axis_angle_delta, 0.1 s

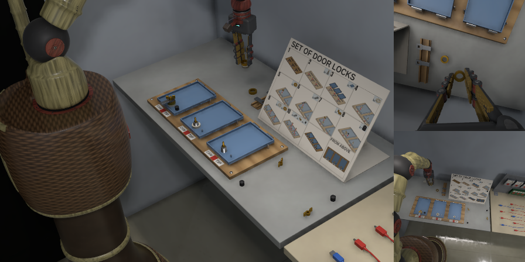R 702 214 932, 1 1 -100, -52 86 0, 29. Base. Camera 86 -1443 1959, 19 77 -61, 95 -31 -10

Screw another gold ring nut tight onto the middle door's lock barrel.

position: -4.5 -3.4 0.0; rotation: -0.02 0.01 1.00 25.5; gripper: 0.0
